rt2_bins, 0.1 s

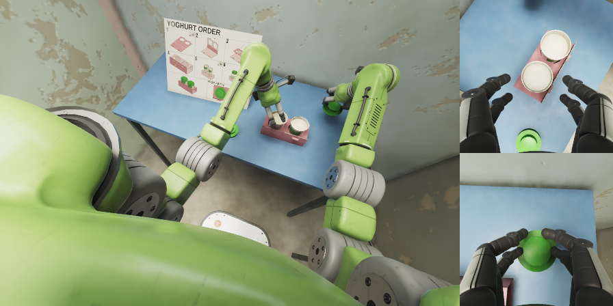R 734 -202 112, 51 3 -86, 6 -100 0, 20, tips 18 -20 144, 18 16 143, -18 31 146, -18 -31 146. L 575 23 132, 21 -37 -90, -87 -49 0, 85, tips 19 50 147, 18 -50 147, -18 -50 147, -18 51 147. Base. Camera 93 22 675, 41 16 -90, 37 -93 0

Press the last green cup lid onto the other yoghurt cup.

0 114 136 139 128 127 134 215 128 128 128 128 128 128 128 128 128 128 128 128 120 145 125 127 127 124 84 128 128 128 128 128 128 128 128 128 128 128 128 128 128 128
